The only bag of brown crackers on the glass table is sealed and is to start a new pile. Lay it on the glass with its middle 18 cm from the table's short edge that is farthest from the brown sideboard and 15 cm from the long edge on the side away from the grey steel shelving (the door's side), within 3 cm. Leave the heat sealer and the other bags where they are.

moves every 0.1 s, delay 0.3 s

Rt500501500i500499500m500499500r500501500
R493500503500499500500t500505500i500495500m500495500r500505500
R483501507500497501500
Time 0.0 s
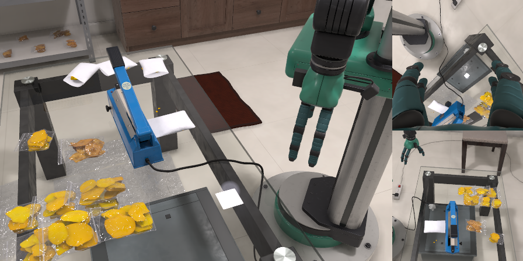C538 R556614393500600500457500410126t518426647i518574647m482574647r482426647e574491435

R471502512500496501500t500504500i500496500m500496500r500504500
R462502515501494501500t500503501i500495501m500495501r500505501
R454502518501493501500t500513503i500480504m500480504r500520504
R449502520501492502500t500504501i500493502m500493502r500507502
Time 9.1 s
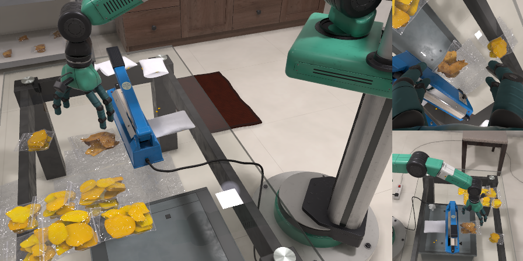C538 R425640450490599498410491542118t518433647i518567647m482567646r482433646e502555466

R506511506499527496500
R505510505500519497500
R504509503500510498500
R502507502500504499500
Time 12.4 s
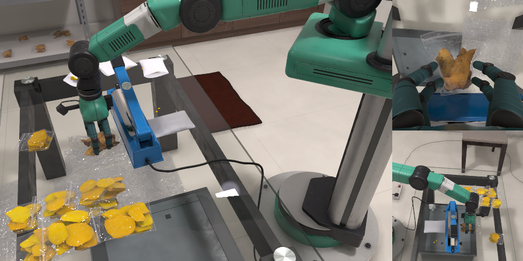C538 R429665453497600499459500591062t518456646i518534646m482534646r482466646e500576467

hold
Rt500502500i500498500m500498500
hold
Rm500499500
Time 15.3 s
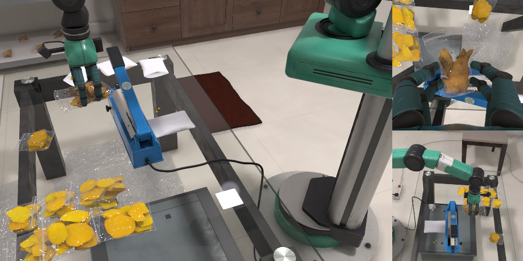C538 R433620448497600499459500591056t518460646i518532646m482531647r482468647e506540465

R543499467
R543500467
R543500467
R544500467
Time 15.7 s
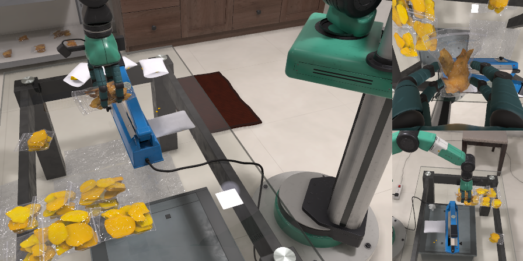C538 R448616436497600499459499591056t518460646i518532646m482531647r482468647e514525460

R544500467
R544500467
R543500467
R543500467
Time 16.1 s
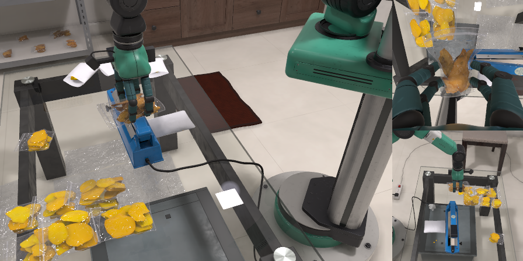C538 R466616423497600499459499591056t518460646i518532646m482531647r482468647e524515452

R543503467
R543506467
R542511468
R541516469
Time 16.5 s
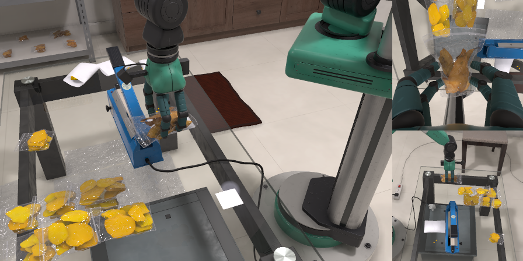C538 R484616409497600499459499591056t518460646i518532646m482531647r482468647e534508444

R539523471
R536528472
R532535475
R528541479
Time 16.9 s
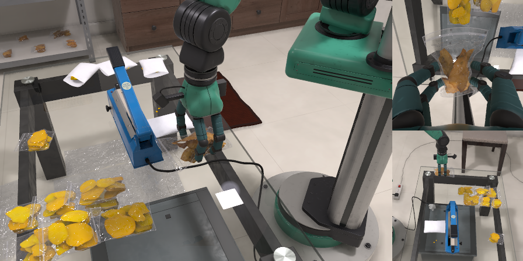C538 R502622396497600500459499591056t518460646i518532646m482531647r482468647e542507435

R523546483499500500500
R517548487
R512548491
R508545494
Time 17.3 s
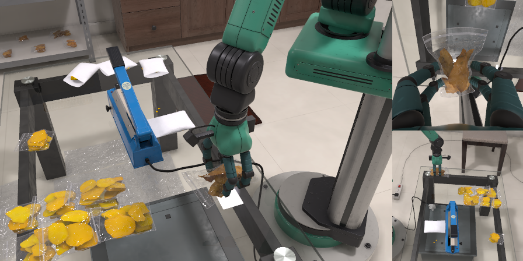C538 R515637386497600500459499591056t518460646i518532646m482531647r482468647e546515424

R505538497
R502530498
R500521499
R500513500
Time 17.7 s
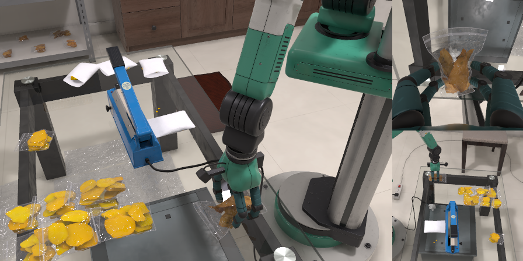C538 R519657382497600499459500591056t518460646i518532646m482531647r482468647e544528415

hold
R500502500
hold
hold
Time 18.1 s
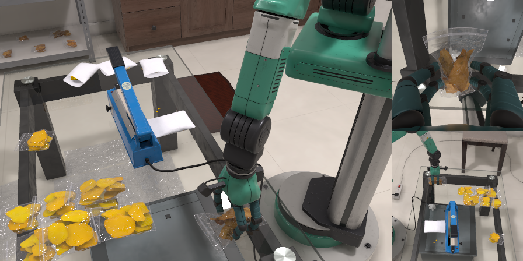C538 R520665382497600499459500591056t518460646i518532646m482531647r482468647e543535412

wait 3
Ri500499500m500499500r500501500
Rt500497500i500505500m500505500r500496500
Rt500491501i500514501m500515501r500486501
Rt500488500i500520500m500521500r500480500
Rt500490500i500518500m500518500r500482500
Ri500510499m500510499r500489499
hold
